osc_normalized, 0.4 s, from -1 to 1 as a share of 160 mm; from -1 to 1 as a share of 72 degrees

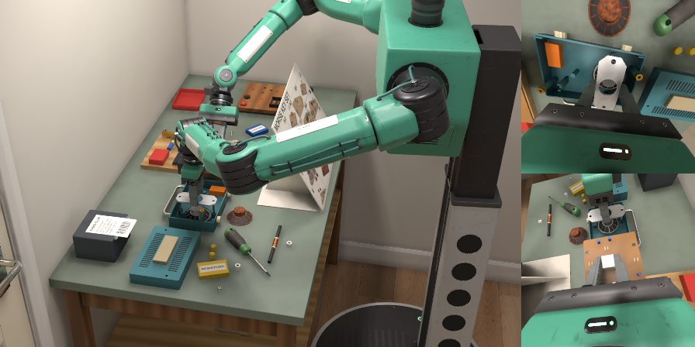R 597 -162 131, 7 70 -71, 99 -11 0, 23. L 620 9 71, 0 0 -100, 11 99 0, 45. Base. Camera 278 1639 1245, 8 -83 -55, -100 -10 0

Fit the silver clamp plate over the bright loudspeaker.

[0.000, 0.000, 0.000, 0.000, 0.000, 0.000, 1.00, 0.002, -0.001, -0.015, 0.000, 0.000, 0.000, 0.36, 0.000, 0.000, 0.000]
